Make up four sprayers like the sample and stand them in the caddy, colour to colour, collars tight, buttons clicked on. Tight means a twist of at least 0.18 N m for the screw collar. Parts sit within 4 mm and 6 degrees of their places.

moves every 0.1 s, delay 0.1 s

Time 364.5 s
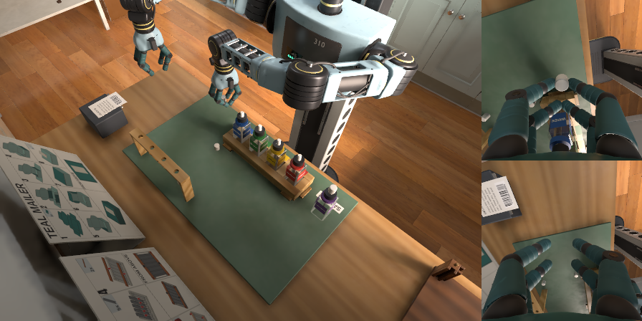C557 R432660448500600500584500554030t518477631i519523631m481523631r481477631e457623517 L490681433499600500586500550015t519515630i519485631m481494627r481507627e542615375

L533457444
L535470440
L534480441e544491455
L529489451
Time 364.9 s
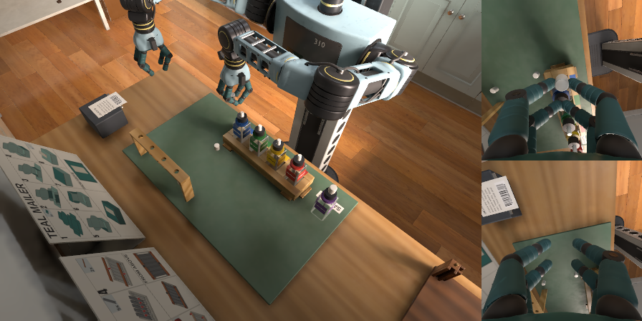C557 R432660448500600500584500554030t518477631i519523631m481523631r481477631e457623518 L499668416499600500586501550015t519515630i519484631m481494627r481507627e555610359

L523494462
L515498477
hold
hold
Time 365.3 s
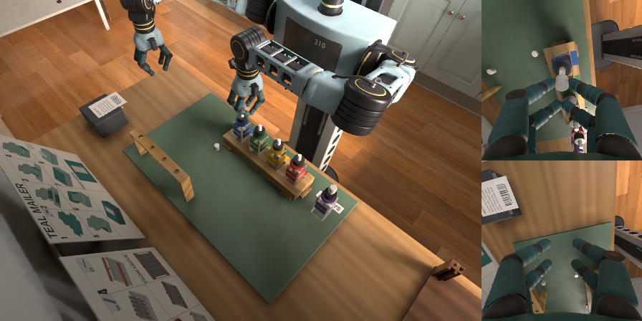C557 R432660448500600500584500554030t518477631i519523631m481523631r481477631e457623518 L506666405500600500586500550015t519515630i519484631m481494627r481507627e563609352

hold
hold
hold
L499502505t500488496i500519491m500509496r500491496
L496505510499500499500t500485494i500524488m500513493r500486493
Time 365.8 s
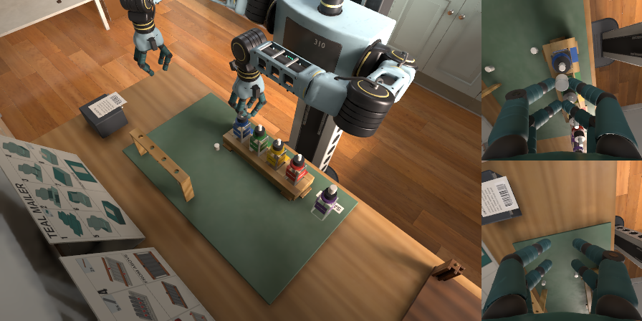C557 R432660448500600500584500554030t518477631i519523631m481523631r481477631e457623518 L506666404500600500586500550015t519515630i519484631m481494627r481507627e563609352

L496508511t500485494i500525487m500514493
L498510507t500484494r500486493
L500512503i500525488m500514493
L501514500500500501500
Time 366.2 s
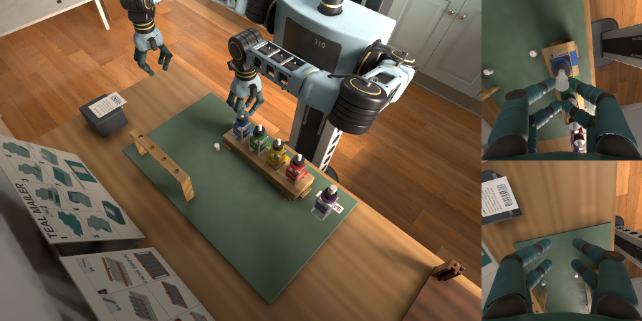C557 R432660448500600500584500554030t518477631i519523631m481523631r481477631e457623518 L505668407502600499586499550014t519515630i519485630m481495627r481506627e559610354

L502514500
L502512500
L502509500
L501506500
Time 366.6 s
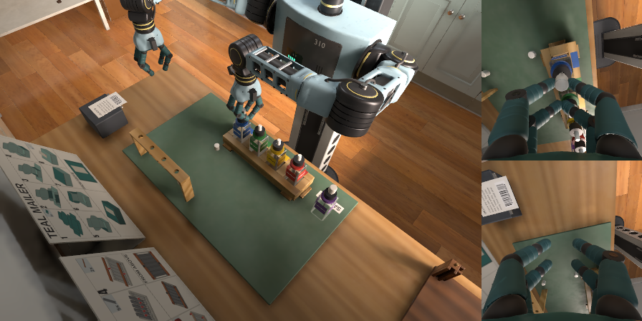C557 R432660448500600500584500554030t518477631i519523631m481523631r481477631e457623518 L505673407501600499586500550013t519514630i519485631m481495627r481506627e559612354

L501505500
L501503500
L501500499
L502497499
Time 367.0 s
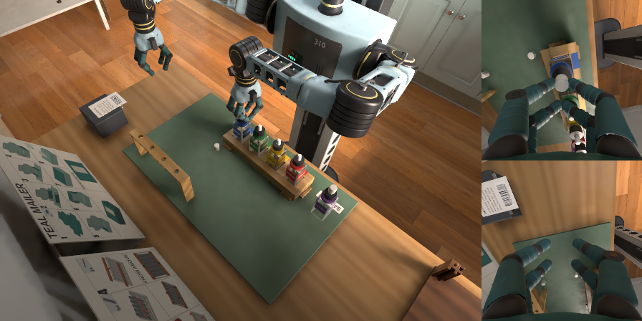C557 R432660448500600500584500554030t518477631i519523631m481523631r481477631e457623517 L505673407500600499586500550013t519514630i519485631m481495627r481506627e559612354

R501499500 L502494499
L502491500
hold
hold
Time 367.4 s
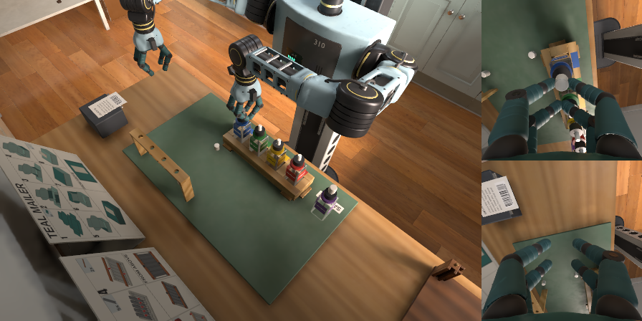C557 R432660448500600500584500554030t518477631i519523631m481523631r481477631e457623518 L505671407501600499586500550014t519514630i519485631m481495627r481506627e559611354

hold
L501498500
hold
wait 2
L502504500
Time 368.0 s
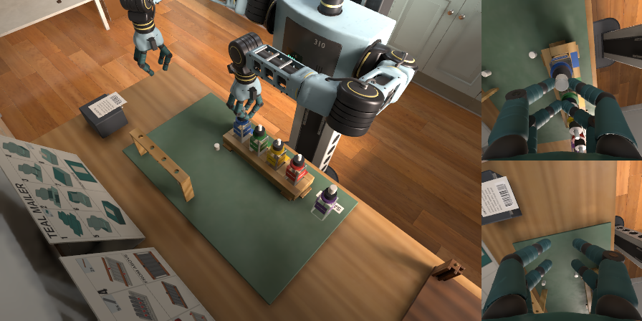C557 R432660448500600500584500554030t518477631i519523631m481523631r481477631e457623518 L505670407501600499586500550014t519514630i519485631m481495627r481506627e559611354

L502507500
L502508500
L501506500t500488495i500520491m500510494r500489494
Lt500496499i500507498m500504499r500496499
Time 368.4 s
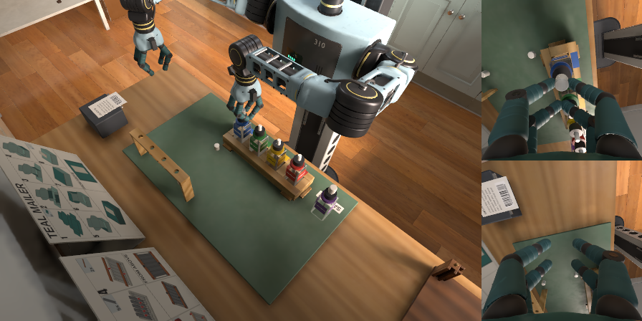C557 R432660448500600500584500554030t518477631i519523631m481523631r481477631e457623518 L505673407501600499586500550014t519515630i519485631m481495627r481506627e559612354

Lt500501500i500499500m500499500r500501500
Lt500503500i500497500m500497500r500503500
Lt500505500i500495500m500495500r500505500
Lt500508500i500492500m500489502r500511502
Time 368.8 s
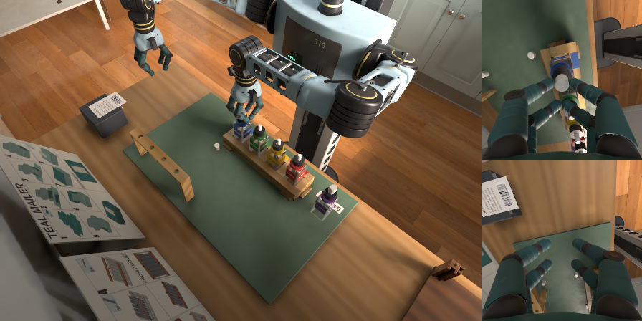C557 R432660448500600500584500554030t518477631i519523631m481523631r481477631e457623518 L505673407501600499586500550020t519518631i519482631m481492628r481509628e559612354

Li500495500m500488503r500512503
Lt500503500m500489503r500511503
Lm500493502
Lm500495501r500504501
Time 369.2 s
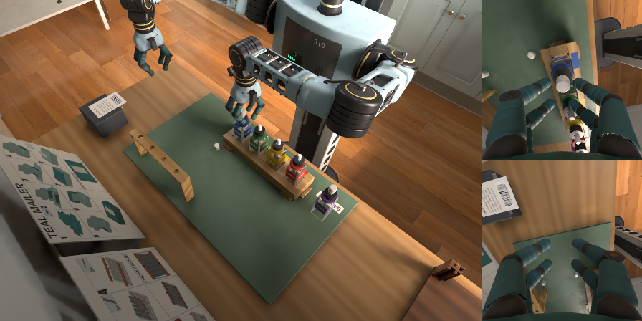C557 R432660448500600500584500554030t518477631i519523631m481523631r481477631e457623518 L505673407501600499586500550031t519524631i519477631m481480631r481521631e559612354

hold
hold
R507504494500502500500t500499500i500501500m500501500r500499500 L502491499r500501500
R514509488500505500500 L504482496500499500500
R524517477500511500500 L511474485500497500500
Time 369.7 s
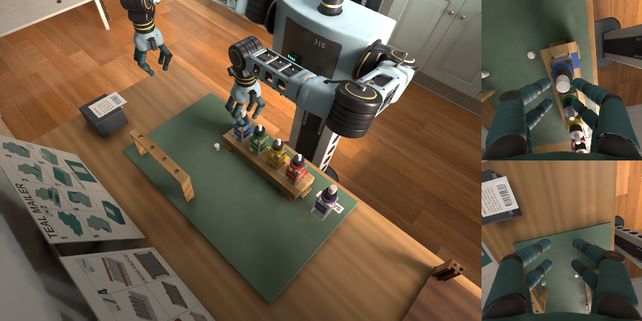C557 R433660447500600500585500553031t518477631i519524631m481523631r481476631e457623517 L505672407501600499586500550030t519524631i519477631m481477631r481522631e559611354

R532524468500516500500e493497483 L520472470500495500500
R539530460500523500500e491496476 L530474453500492500500
R544533456500528500500 L537479441500490500500e557494470
R546535455499533500500 L542484434500488500500
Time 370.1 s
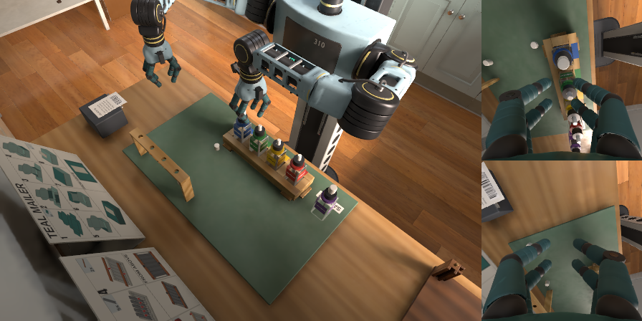C557 R442668437500600501593500537032t518476631i519524631m481524631r481476631e454622510 L511664397500600499583500555030t519524631i519477631m481477631r481523631e572609347

R546535455499535500500 L544488431500487500500
R546535455499536500500 L545491430500485499500
R546536455499537500500 L545494429500484499500
R547536454499536499500 L545496429500483499500
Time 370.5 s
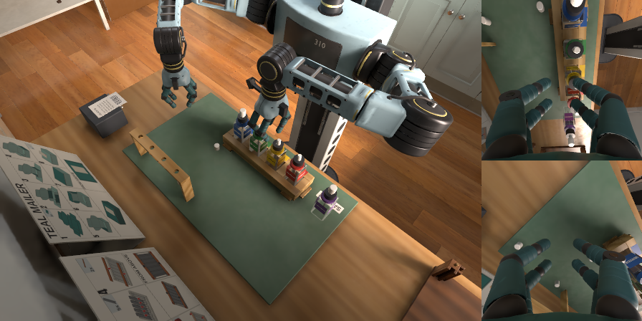C557 R454678425500600501600500505032t518476631i519524631m481524631r481476631e452622501 L522660379499600500576500565030t519524631i519477631m481477631r481523631e588610340

R546536454499534500500 L545497429500483499500e564514496
R545535455499531500500 L545498429499483499500e560514501
R542533458499526500500 L545499429499484499500e555513505
R535527466499520500500 L545500429499485499500
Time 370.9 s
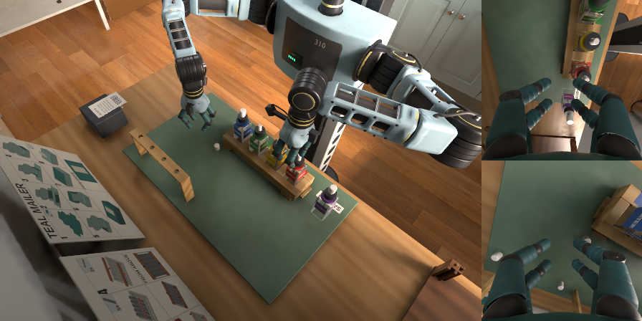C557 R470691408500600501593501464032t518476631i519524631m481524631r481476631e451625479 L538659353499600501561500579030t519524631i519477631m481477631r481523631e614616338

R527520474498514500500 L545500429499485499500
R516512485 L544500432499487499500
L541501436499489499500
R503502498 L534501448499492499500
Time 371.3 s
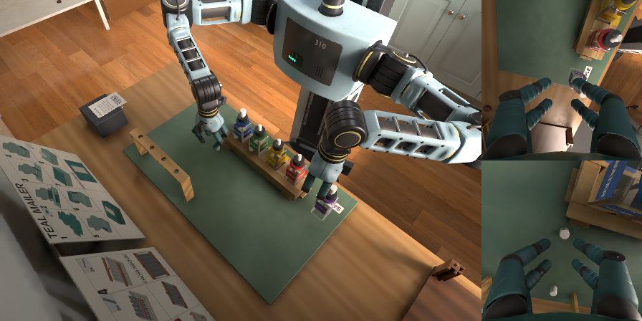C557 R478697400500600500587500450032t518476631i519524631m481524631r481476631e453628471 L551659331500600501548499588030t519524631i519477631m481477631r481523631e627621341

L526501460499494499500
R500500501 L516501476
hold
L503500496
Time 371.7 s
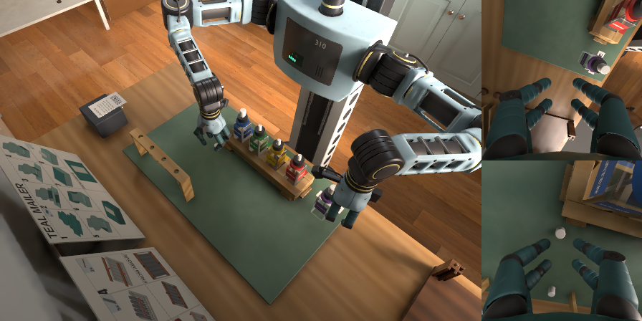C557 R479698400500600500587500450032t518476631i519524631m481524631r481476631e453628470 L559659319500600501542499591030t519524631i519477631m481477631r481523631e630623342

hold
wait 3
L500499502
R499500502e500498500 L499499503
R498500503e500497501
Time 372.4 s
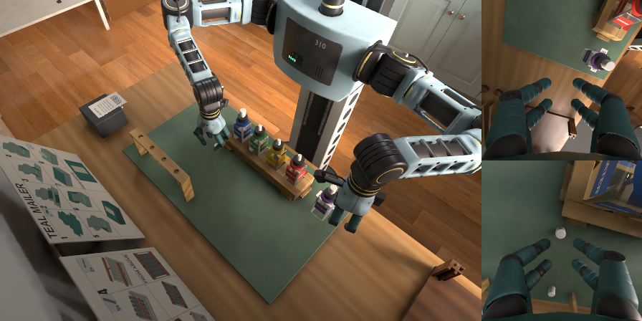C557 R479698400500600500587500450032t518476631i519524631m481524631r481476631e453628471 L560660318500600500542500591030t519524631i519477631m481477631r481523631e630623342

hold
hold
hold
hold
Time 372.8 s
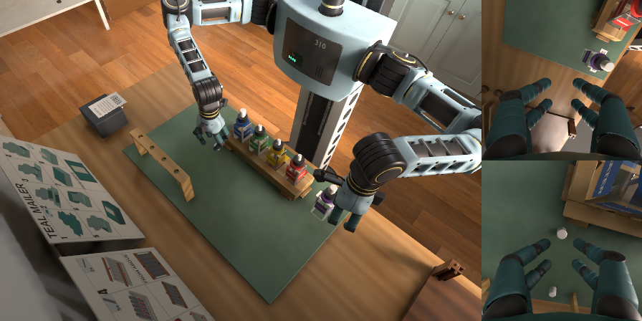C557 R478698400500600500587500450032t518476631i519524631m481524631r481476631e453627471 L559659318500600500542500591030t519524631i519477631m481477631r481523631e630623342

R501510501
R501519501
R501527501501500499500
R500528501
R501523501
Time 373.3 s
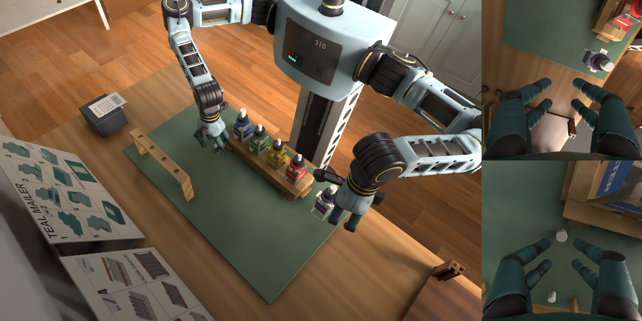C557 R478703400500600500587500450032t518476631i519524631m481524631r481476631e453630470 L559659318500600500542500591030t519524631i519477631m481477631r481523631e630623342

R500517501
R501510502
hold
hold
